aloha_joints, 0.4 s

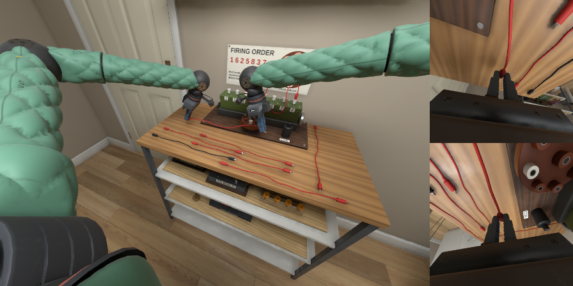R joints 113 9 -114 94 109 -93 -8, 726 78 932, -3 -39 -92, 99 -10 0, 10. L joints 117 59 -124 109 85 -94 -38, 727 461 896, -4 40 -92, -99 -10 0, 10. Torso joints 535. Base. Camera 142 40 1304, 70 32 -64, 41 -91 0
[2.049, 1.027, -2.162, 1.897, 1.478, -1.649, -0.667, 0.10, 1.981, 0.164, -1.984, 1.639, 1.905, -1.616, -0.138, 0.10, 0.535, 0.000, 0.000, 0.000]

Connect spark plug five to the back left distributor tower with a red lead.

[2.015, 1.029, -2.055, 1.840, 1.676, -1.518, -0.623, 0.00, 2.005, 0.323, -1.874, 1.659, 1.952, -1.493, -0.126, 0.00, 0.535, 0.000, 0.000, 0.000]
